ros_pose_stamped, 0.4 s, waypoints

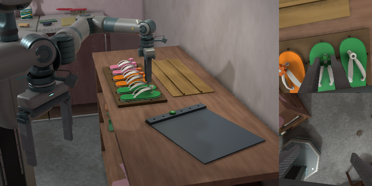R 473 -293 250, 0 0 -100, 0 -100 0, 128. L 238 662 79, 0 0 -100, 67 -74 0, 26. Base. Camera 1112 -925 753, -47 80 -38, 87 49 -3
right_pose: {position: {x: 0.4731, y: -0.2925, z: 0.2500}, orientation: {x: -1.000, y: 0.000, z: 0.001, w: 0.001}}
right_gripper: {position: 0.1280}
left_pose: {position: {x: 0.2381, y: 0.6624, z: 0.0787}, orientation: {x: -0.934, y: -0.358, z: -0.001, w: 0.000}}
left_gripper: {position: 0.0257}
base: {forward: 0.0000, left: 0.0000, turn_left: 0.000}

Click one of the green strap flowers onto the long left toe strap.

right_pose: {position: {x: 0.4734, y: -0.2916, z: 0.2500}, orientation: {x: -1.000, y: 0.000, z: 0.001, w: 0.000}}
left_pose: {position: {x: 0.2379, y: 0.6616, z: 0.0761}, orientation: {x: -0.933, y: -0.360, z: -0.001, w: 0.000}}
left_gripper: {position: 0.0007}
base: {forward: 0.0000, left: -0.0001, turn_left: 0.000}
